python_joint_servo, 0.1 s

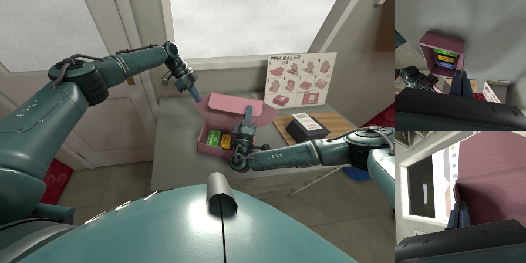R joints 73 27 -121 104 -45 -108 27, 528 -135 210, 90 -14 41, 40 -6 -91, 2. L joints 90 18 -95 46 126 -77 -76, 602 70 188, -11 -55 -83, 99 -16 -2, 2. Torso joints 428. Base. Head 7 49. Camera 107 10 533, 66 9 -75, 13 -99 0
right.servo_j([1.274, 0.477, -2.108, 1.814, -0.791, -1.893, 0.473])
right.gripper.move(0.002)
left.servo_j([1.563, 0.318, -1.654, 0.809, 2.206, -1.349, -1.318])
left.gripper.move(0.002)
torso.move(0.428)
base.move(0.000, 0.000, 0.000)
head.move(0.130, 0.849)

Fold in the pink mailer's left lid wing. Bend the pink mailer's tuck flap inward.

right.servo_j([1.268, 0.513, -2.070, 1.867, -0.769, -1.852, 0.445])
right.gripper.move(0.030)
left.servo_j([1.561, 0.313, -1.655, 0.796, 2.208, -1.355, -1.312])
left.gripper.move(0.000)
torso.move(0.429)
head.move(0.132, 0.849)
